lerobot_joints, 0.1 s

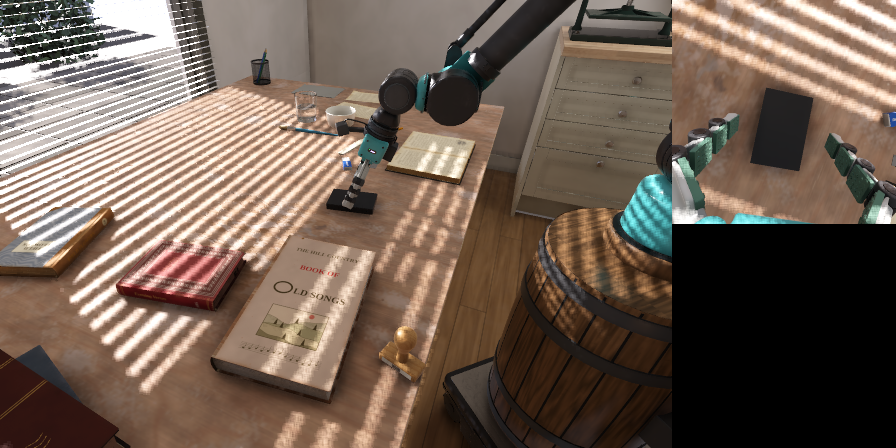R joints -54 28 141 0 70 -2, 585 486 783, 20 29 -94, 83 -56 0, 116. Camera -128 787 1240, 77 -28 -58, -35 -94 -1
{"j1.pos": -54.4, "j2.pos": 28.2, "j3.pos": 141.4, "j4.pos": 0.4, "j5.pos": 69.7, "j6.pos": -1.6, "grip.pos": 100}

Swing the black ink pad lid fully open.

{"j1.pos": -54.3, "j2.pos": 28.6, "j3.pos": 141.5, "j4.pos": 0.7, "j5.pos": 70.0, "j6.pos": -1.7, "grip.pos": 66}
